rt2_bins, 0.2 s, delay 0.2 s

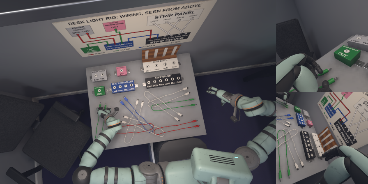R 419 -168 255, 0 0 -100, 82 57 0, 81, tips 13 -10 103, 18 89 104, 3 90 105. L 472 452 42, 47 -13 -87, -26 -96 0, 11, tips 15 -22 90, 14 -56 92, 5 -36 62. Base. Camera 355 237 1150, 17 -1 -99, -14 -99 -2

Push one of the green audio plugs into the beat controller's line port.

0 128 128 128 128 128 128 0 128 128 128 128 128 128 128 128 128 128 130 125 128 127 129 218 128 128 128 128 128 128 128 128 128 128 128 128
